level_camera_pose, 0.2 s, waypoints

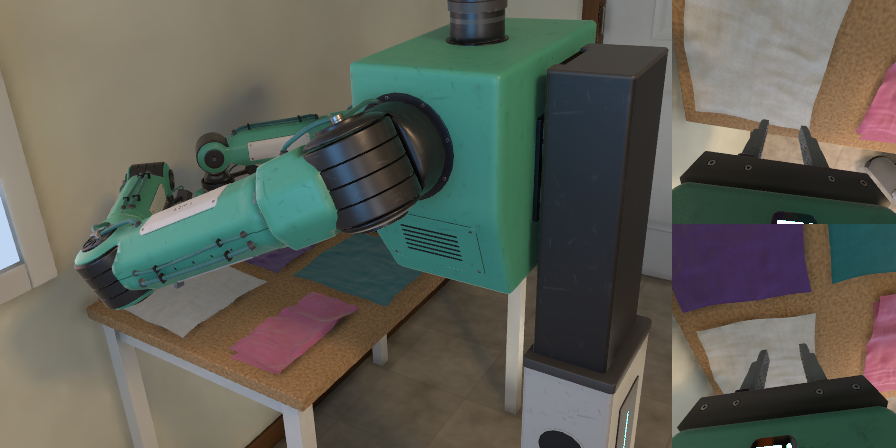R -287 682 1379, 1 100 0, 81 -1 -59, 45. L -388 683 1239, -1 100 -1, 81 0 -58, 45. Base. Camera 779, -3 43 90, 100 8 0
R428671595501600500581499441045 L403671560499600499581500442045 B500500500

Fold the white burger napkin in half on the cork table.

R422676600500600500581500441045 L396676565499600500581501442045
